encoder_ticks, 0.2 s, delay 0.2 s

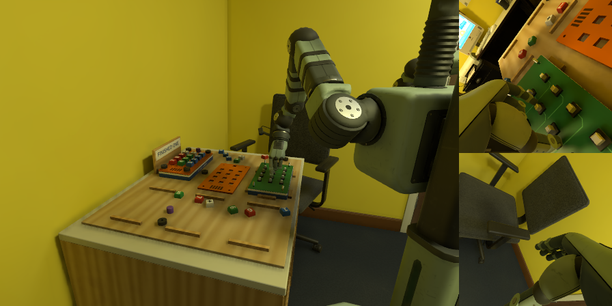R joints 142 53 51 130 66 11 -14, 460 -249 164, 0 0 -100, 100 -10 0, 81, tips 13 -10 103, 18 89 104, 3 90 105, -11 90 102. L joints 132 -4 12 109 30 -55 142, 375 230 47, 2 0 -100, 86 -50 2, 36, tips 13 -7 105, 13 -74 105, 5 -37 54, -8 -35 48. Torso joints 628. Base. Camera -449 585 433, 92 -21 -33, -23 -97 0
3668,2650,2624,3525,2801,2168,1894,81,13,-10,103,18,89,104,3,90,105,-11,90,102,3551,2007,2183,3285,2394,1423,3668,36,13,-7,105,13,-74,105,5,-37,54,-8,-35,48,628,0,0,2048

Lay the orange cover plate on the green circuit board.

3668,2650,2624,3525,2801,2168,1894,81,13,-10,103,18,89,104,3,90,105,-11,90,102,3563,2008,2183,3290,2396,1417,3664,42,13,-3,105,13,-78,105,5,-36,62,-8,-34,54,629,0,0,2048
